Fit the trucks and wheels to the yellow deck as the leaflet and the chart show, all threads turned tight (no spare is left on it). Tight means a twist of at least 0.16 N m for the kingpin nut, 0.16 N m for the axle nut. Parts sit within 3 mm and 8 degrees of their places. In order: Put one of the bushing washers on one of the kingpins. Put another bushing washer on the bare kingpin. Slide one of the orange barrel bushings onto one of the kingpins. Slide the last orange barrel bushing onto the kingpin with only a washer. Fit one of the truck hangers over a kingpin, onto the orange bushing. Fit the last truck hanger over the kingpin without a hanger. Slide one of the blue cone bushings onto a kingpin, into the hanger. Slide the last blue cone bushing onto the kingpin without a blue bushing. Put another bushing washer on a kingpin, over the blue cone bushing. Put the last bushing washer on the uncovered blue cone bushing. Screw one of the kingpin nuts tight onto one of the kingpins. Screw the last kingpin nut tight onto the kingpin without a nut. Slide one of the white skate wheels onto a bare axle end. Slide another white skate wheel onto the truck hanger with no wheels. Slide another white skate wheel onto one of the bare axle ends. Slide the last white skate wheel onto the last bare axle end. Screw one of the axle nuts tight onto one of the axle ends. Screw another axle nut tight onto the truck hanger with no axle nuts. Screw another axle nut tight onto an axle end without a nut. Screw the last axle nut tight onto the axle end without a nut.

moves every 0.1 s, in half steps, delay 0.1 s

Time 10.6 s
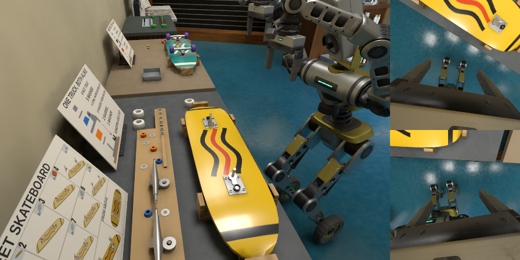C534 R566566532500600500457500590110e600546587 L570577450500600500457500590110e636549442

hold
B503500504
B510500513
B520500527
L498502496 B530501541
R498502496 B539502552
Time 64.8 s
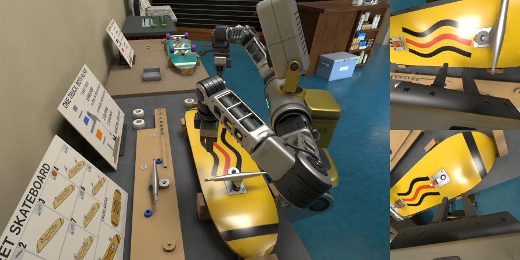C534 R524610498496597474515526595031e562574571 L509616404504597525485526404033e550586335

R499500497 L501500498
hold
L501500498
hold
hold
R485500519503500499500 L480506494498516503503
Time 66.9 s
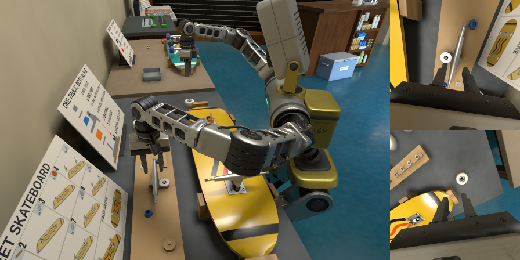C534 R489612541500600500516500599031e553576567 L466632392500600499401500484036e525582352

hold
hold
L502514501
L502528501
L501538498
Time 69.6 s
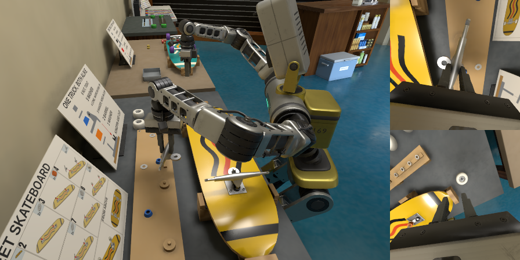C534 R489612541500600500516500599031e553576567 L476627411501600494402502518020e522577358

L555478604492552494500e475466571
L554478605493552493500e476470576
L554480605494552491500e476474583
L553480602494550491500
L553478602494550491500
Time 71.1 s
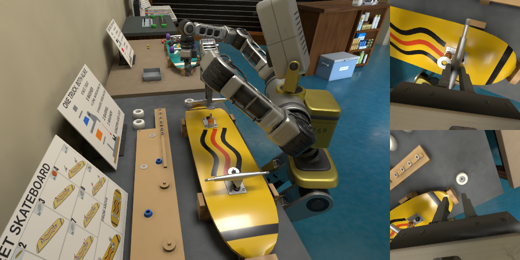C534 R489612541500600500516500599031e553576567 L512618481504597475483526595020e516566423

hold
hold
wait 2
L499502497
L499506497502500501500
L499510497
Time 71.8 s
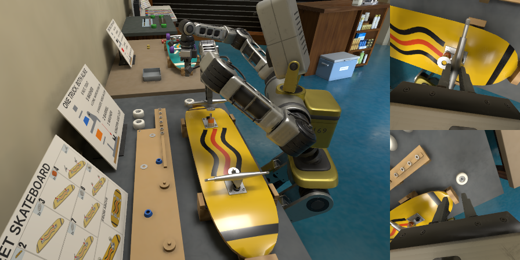C534 R489612541500600500516500599031e553576567 L513620481505597475484526595020e516567423

L499510497
L499510497
L501510498
L501510498
L501510496
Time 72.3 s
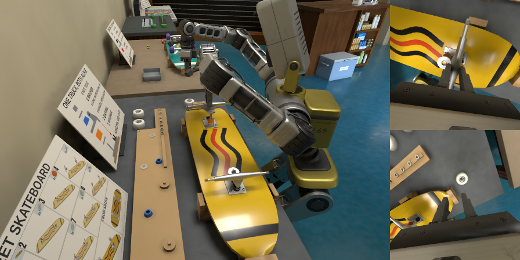C534 R489612541500600500516500599031e553576567 L513623480504597475484525595020e515568422

L501510496
L501510498
L501510498
L499510497
L501510496
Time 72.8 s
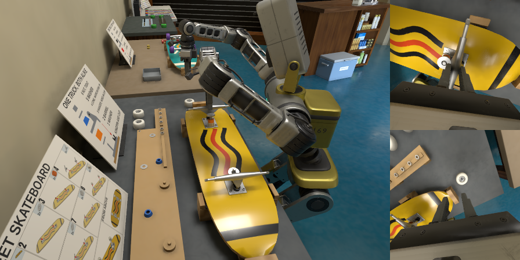C534 R489612541500600500516500599031e553576567 L513626480504597475484525595020e514569421

L501510496
L499510497
L499510497
L501508498
L501504498
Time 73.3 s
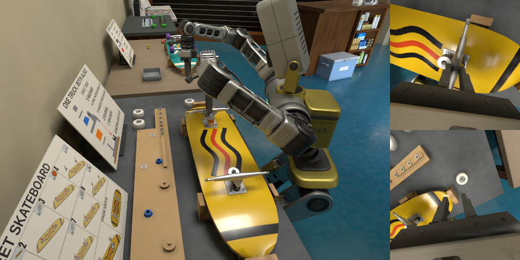C534 R489612541500600500516500599031e553576567 L513629479504597475484525595020e513570420

hold
hold
L500500500500500500513
hold
hold
hold
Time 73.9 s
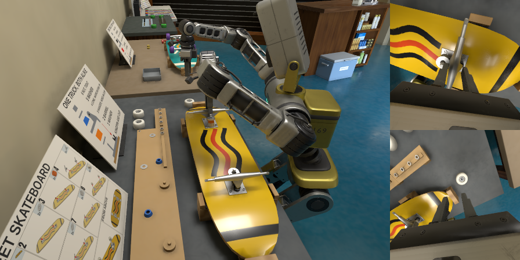C534 R489612541500600500516500599031e553576567 L513630479504597476484524596032e513570420

L501496496
L499490497
L500480500
L501466503
L497460505
L490456498500500500500e512480496
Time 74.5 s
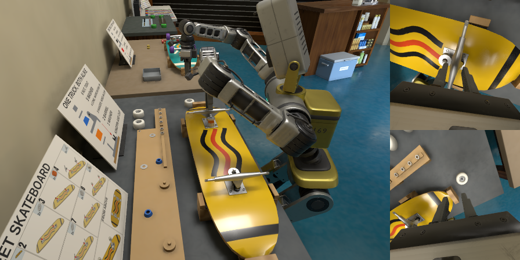C534 R489612541500600500516500599031e553576567 L513625480504597476484525596033e514569421

L476462478503500502500
L456482450506500502500
L441504430509500501500
L430520418509500501500
L428528411510500502500
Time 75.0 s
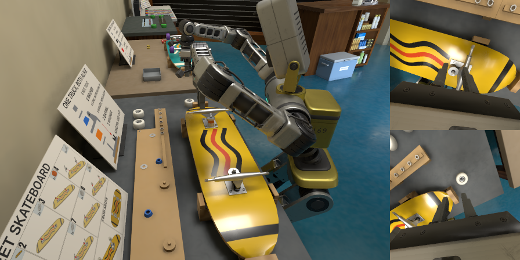C534 R489612541500600500516500599031e553576567 L502620469503598481483519597033e512567410

L426530410510500502500e489524403
L424530409510500502500e497526406
L426528410510500502500e500530415
L426530410510500502500e502532423
L426530410510500502500
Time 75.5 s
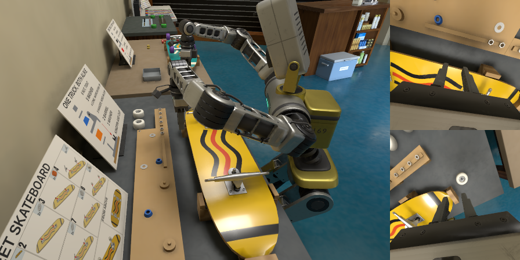C534 R489612541500600500516500599031e553576567 L483628445501600491483509598033e510574385

L430528415510500502500
L436528424509500501500
L447528439506500502500
L464524458504500501500
L479516474
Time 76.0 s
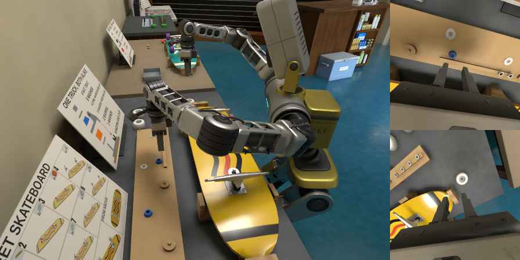C534 R489612541500600500516500599031e553576567 L467635426500600499483501599033e511583370

L491508489502500501500
hold
L500500500
hold
hold
L502518501
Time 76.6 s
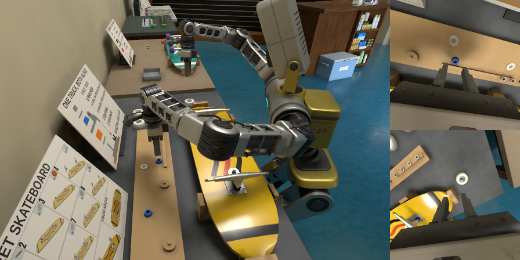C534 R489612541500600500516500599031e553576567 L464637422500600500483500599033e512585368

L502536501
L500546500
L498546499e496512499
L500538500
L500528500
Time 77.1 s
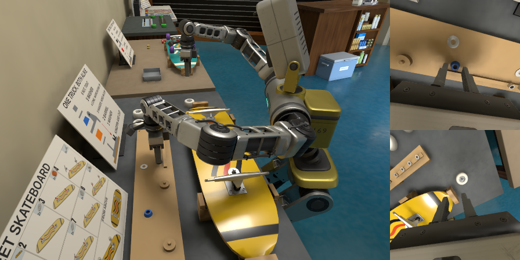C534 R489612541500600500516500599031e553576567 L464647422500600500483500599033e511588367

L500516500
hold
hold
L500500500500500500467
hold
hold
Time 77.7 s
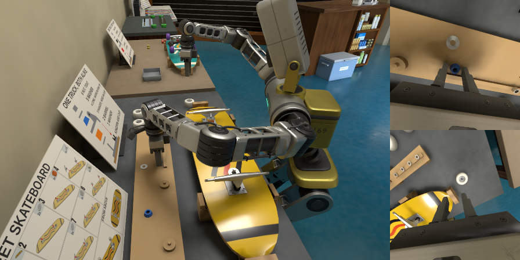C534 R489612541500600500516500599031e553576567 L464650423500600500483500599025e510590367

hold
L500498500
L500488500
L503476502500498500500
L517464517497486501500
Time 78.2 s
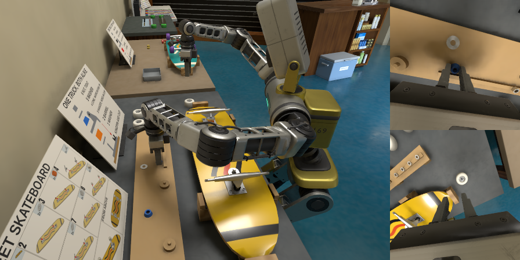C534 R489612541500600500516500599031e553576567 L464649422500600500483500599022e511589367

L534458536493470500500
L552454555490452500500
L566456570490440500500
L573458577490434500500e500448556
L576458577489432502500
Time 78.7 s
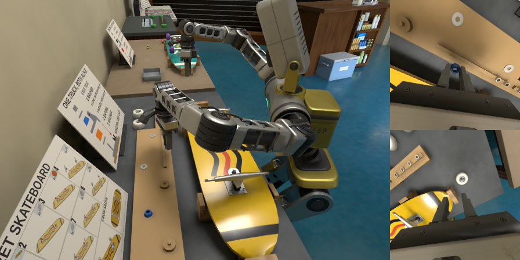C534 R489612541500600500516500599031e553576567 L475638433500600494453505588022e510581374

L576458577489430505500
L575458578488430506500
L575458578487432508500
L575460578487432508500e525448588
L576460577488432511500e535448590
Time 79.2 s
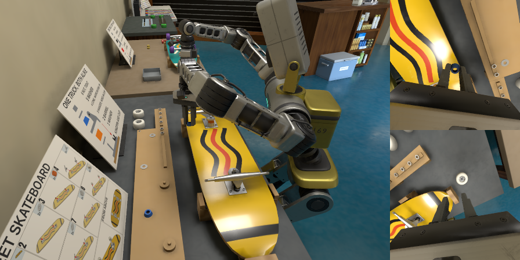C534 R489612541500600500516500599031e553576567 L495627454502599484410509542022e512567394

L572464575489434512500e539456588
L562480562490444510500
L547498547493456507500
L529514528497472505500
L515522513498486503500
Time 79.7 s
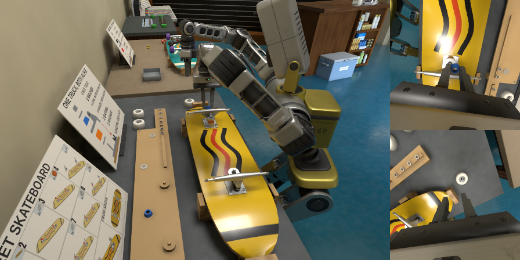C534 R489612541500600500516500599031e553576567 L512620471504597475401502490022e521558414

L505518503
hold
hold
hold
hold
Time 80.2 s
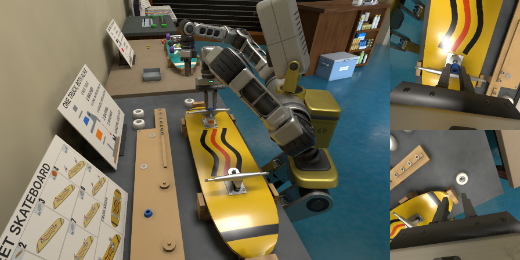C534 R489612541500600500516500599031e553576567 L514623473504597474401500483022e521558417

L499506497
L501510496
L501514496
L501512496
L499512497
L499512497
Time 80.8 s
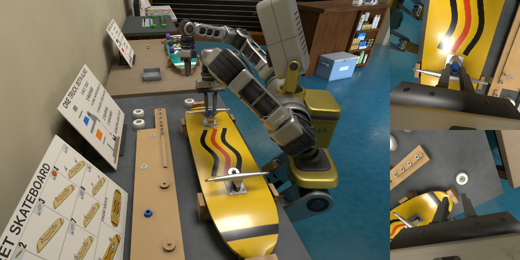C534 R489612541500600500516500599031e553576567 L514626472504597474401500483022e520559416

L501516496
L501518496
L501518496
L501516496
L501510496
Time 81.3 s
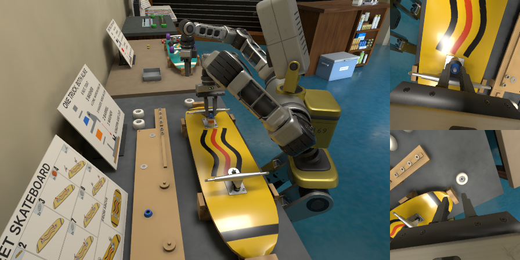C534 R489612541500600500516500599031e553576567 L514630471504597474401500484022e519560416

hold
L500500500
hold
L500500500500500500510
L500500500500500500508
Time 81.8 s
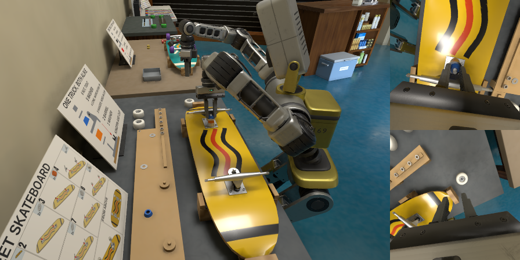C534 R489612541500600500516500599031e553576567 L514631471504597474401500483022e519560415

hold
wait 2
L499492502
L499484504
L500474507
L499464509
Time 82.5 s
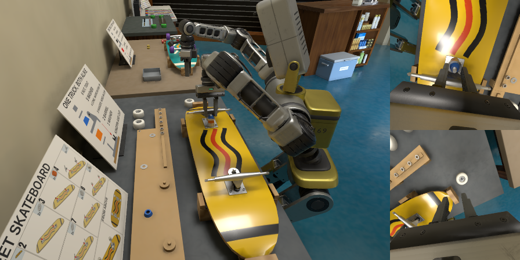C534 R489612541500600500516500599031e553576567 L514630471504597474401500483030e519560415

L499446509e518482505
L499438509
L501458506
hold
L500498500
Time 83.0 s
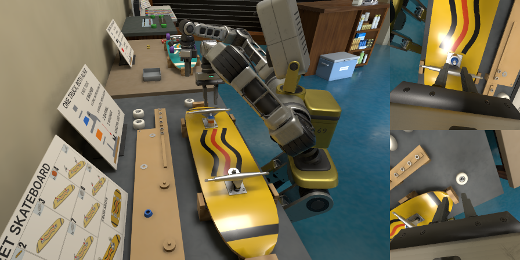C534 R489612541500600500516500599031e553576567 L514618473504597475401500483030e523557416

L500500500
B500500502
B500500511
B500500528
R498500499 B500500545
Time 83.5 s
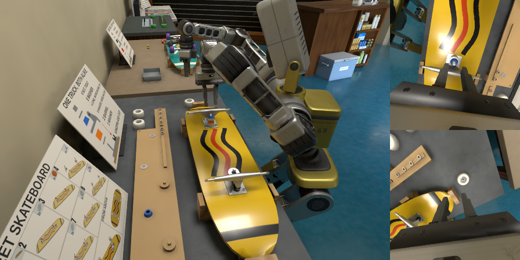C534 R488612540500600500515500599031e552576567 L514617472504597474402500482030e523556416

R498500496 L498500496 B500500555
B500500555
B500500546
B500500530
R501500503 L501500503
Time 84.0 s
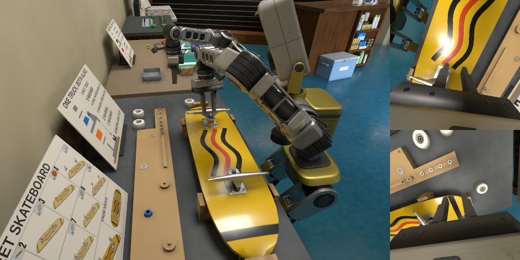C534 R473612517500600500496500600031e532576557 L512617456509597476407500464030e531557403

hold
R501500503 L501500503
hold
hold
L489504478502502501504
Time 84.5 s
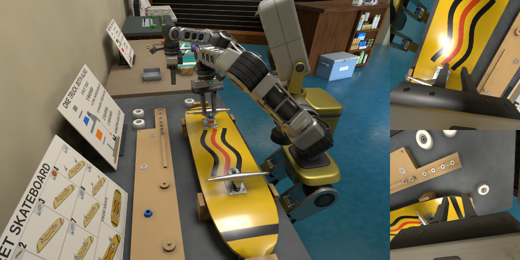C534 R473612517500600500495500600031e531576556 L512617456510597476407500463030e532557402

L477510452504502501500
L465514427507504500500
L457516414506506502500
L452518404506506502500
L451520398509506501500e507520412
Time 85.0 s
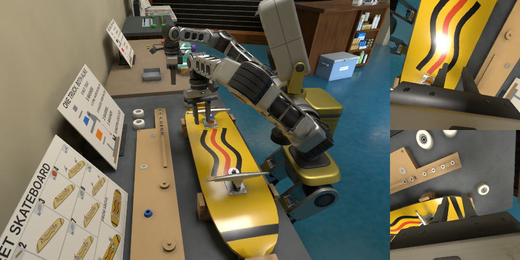C534 R473612517500600500495500600031e531576556 L504621440508598480406501467034e531559388

L451520395509506501500e513522414
L451520395508508503500e514526420
L451520395506508502500
L448520396508506503500
L448520396508506503500
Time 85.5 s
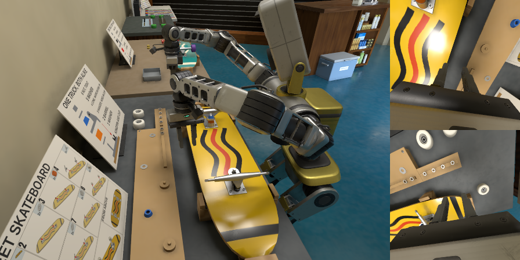C534 R473612517500600500495500600031e531576556 L490626412505599487404502473034e534565366

L450520397508506503500
L450518397508506503500
L448520396507506505500e513528463
L449520394505508503500
L451520398506508502500
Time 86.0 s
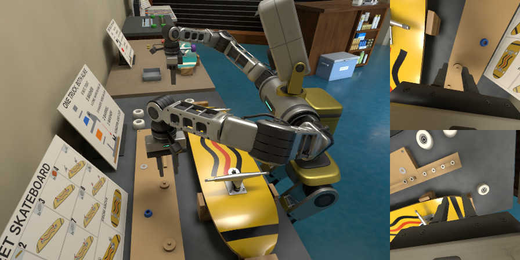C534 R473612517500600500495500600031e531576556 L477631384502600495402501478034e538575352

L456520409506506502500
L462522425505504503500
L472518446504504505500
L483516464
L493508483
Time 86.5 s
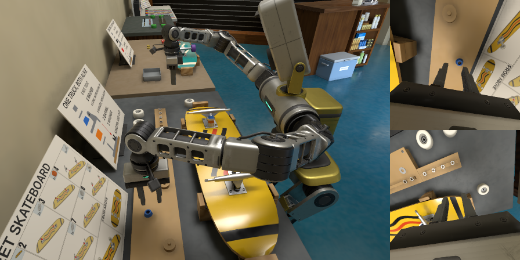C534 R473612517500600500495500600031e531576556 L467637364500600500401500483034e537583348

L496502495500500500500
hold
hold
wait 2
L490514510
L482530519
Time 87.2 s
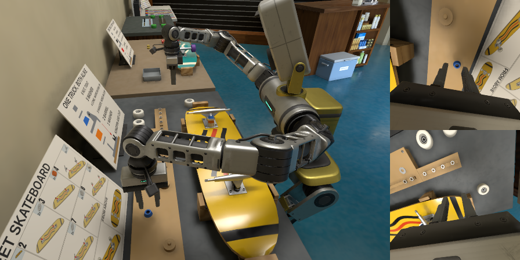C534 R473612517500600500495500600031e531576556 L466637362500600500401500483034e537584347

L484544516
L494548505
L500542500
L500532500e498506499
L500518500
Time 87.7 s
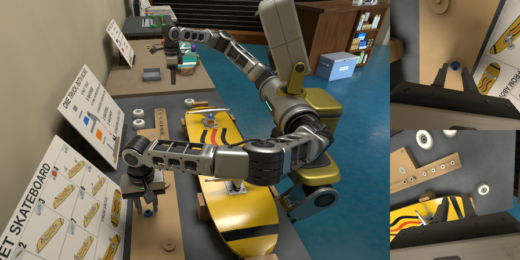C534 R473612517500600500495500600031e531576556 L464648365500600500401500483034e534588349

hold
L500500500
hold
L500500500500500500467
hold
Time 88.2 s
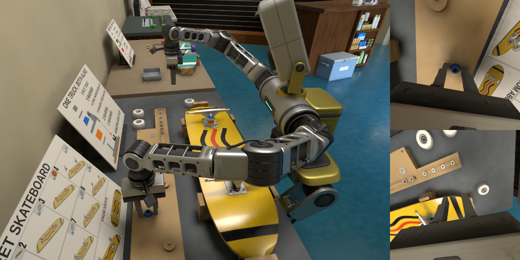C534 R473612517500600500495500600031e531576556 L463650365500600500401500483034e534588349

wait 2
L500498500
L500488500
L500472500
L502446501
L508426503
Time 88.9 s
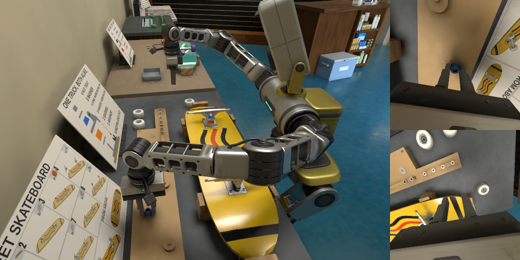C534 R473612517500600500495500600031e531576556 L464648365500600500401500483022e534587349

L528420509503500499500
L554428518507500500500
L584448526510500502500
L604464536513500502500e583490443
L615472538514500500500e586500445
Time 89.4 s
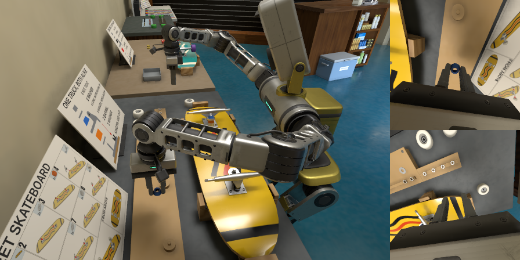C534 R473612517500600500495500600031e531576556 L472630368499600503401499483022e543580343

L616474539513500499500e583512450
L619474539514500500500e580522455
L618474540514500500500
L616474539514500500500
L613478537513500499500
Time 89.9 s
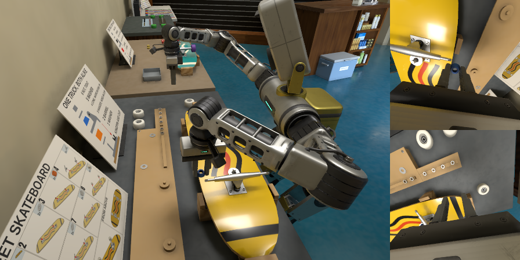C534 R473612517500600500495500600031e531576556 L505622379496599516401499483022e565584331

L597494533513502499500
L574510527510502500500
L546522517507500497500
L522524510
L508518506
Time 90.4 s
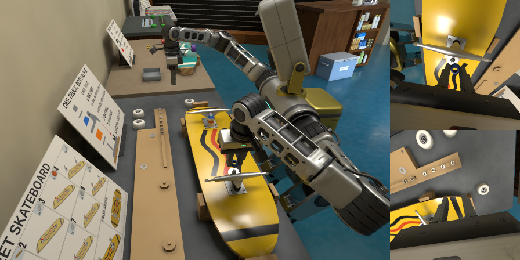C534 R473612517500600500495500600031e531576556 L527621386495597525401499484022e578594325

hold
hold
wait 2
L499506502
L498512503
L498514503502500501500
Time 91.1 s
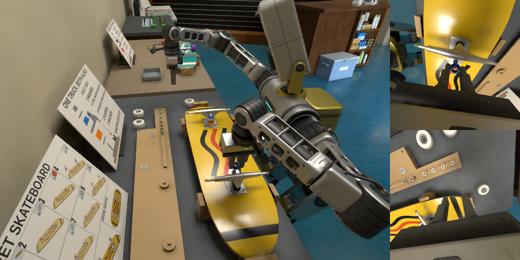C534 R473612517500600500495500600031e531576556 L528624387496597525401500484022e578595325

L499512502
L501512503
L499512504
L499516504
L499518504
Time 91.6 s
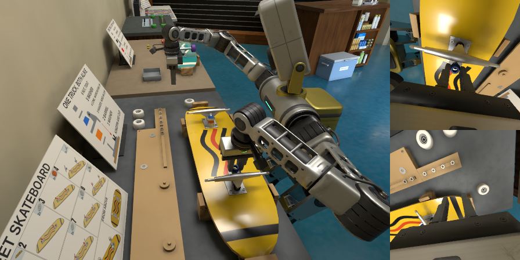C534 R473612517500600500495500600031e531576556 L528627388496596526401500483022e578597325

L499518504
L499516504
L501512503
hold
hold
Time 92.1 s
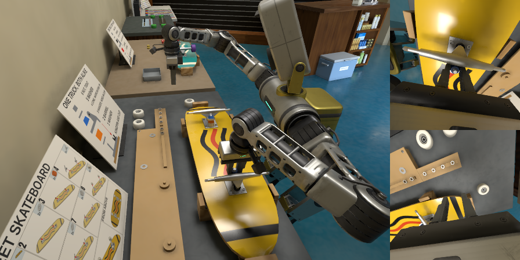C534 R473612517500600500495500600031e531576556 L528632389496596526401500484022e578598325

hold
R500500500500500500503 L500500500500500500510
L500500500500500500507
hold
hold
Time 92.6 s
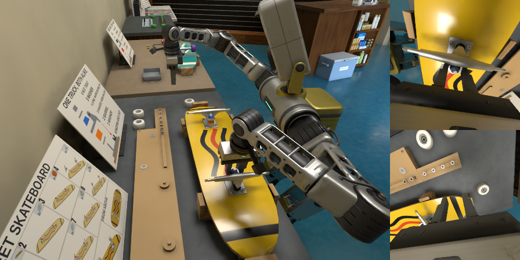C534 R473612517500600500495500600034e531576556 L528632389496596526401500483029e578598325

R495506487500504500500 L500496500
R485518465500512500500 L501488498
R474530439500522500500 L502478494
R468540417500532500500 L501468491
R461548402500538500500 L500454490e499478504
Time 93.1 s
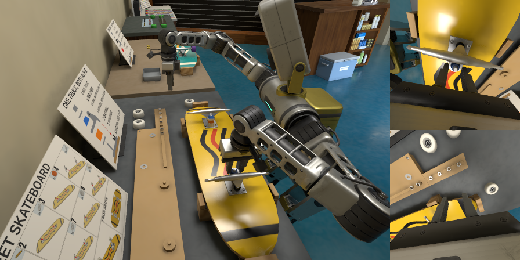C534 R470615510500600500504500600034e527576552 L528629389495596526401500483029e578597325

R458552396500540500500 L500434493
R457552393500540500500e453508409 L502428494
R457552393499540502500e455510400 L501438496
R459550398501538503500 L499458497
R462550408501534503500
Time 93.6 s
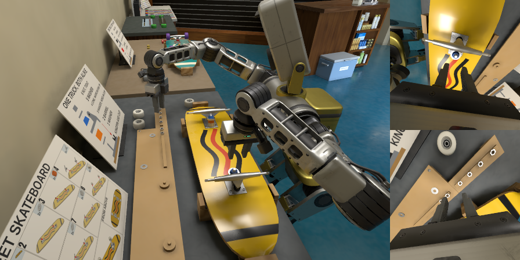C534 R459629483501600500539500592034e514578529 L528614387495596526401500483029e577591326

R470544428499526502500 L500496500
R479534449499518502500
R488522472499510502500 L502500501
R495510489500504500500
R498502499
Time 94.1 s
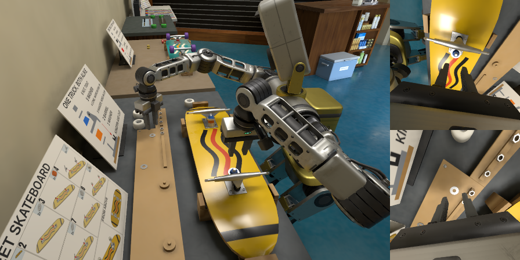C534 R452639465500600500558500582034e508585512 L528611387496596526401500483029e577589327

hold
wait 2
R499516502
R499534502
R499544502
R498542499499502502500
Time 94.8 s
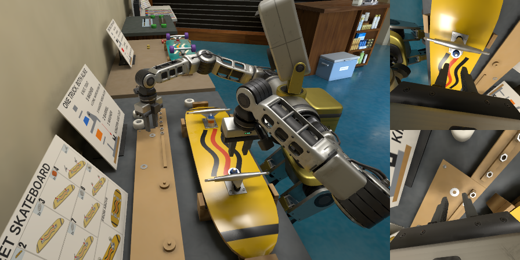C534 R452642465500600500558500582034e507587512 L528611387496596526401500483029e577589327

R498534499
R500526500500500500500e500504500
hold
R501502498
hold
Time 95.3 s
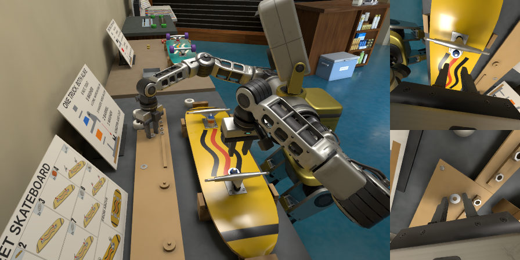C534 R452650465500600500558500581034e507589512 L528611387496596526401500483029e577590327

hold
R500502500500500500466
hold
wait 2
R500496500
R500484500
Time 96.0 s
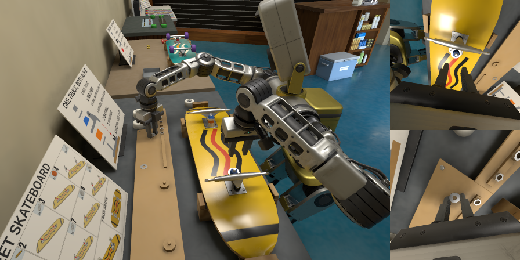C534 R452650465500600500558500581024e507589512 L528611387496596526401500483029e577590327

R500460500
R500434500
R503416499
R510404502500504500500
R533416506496512499500e520450524
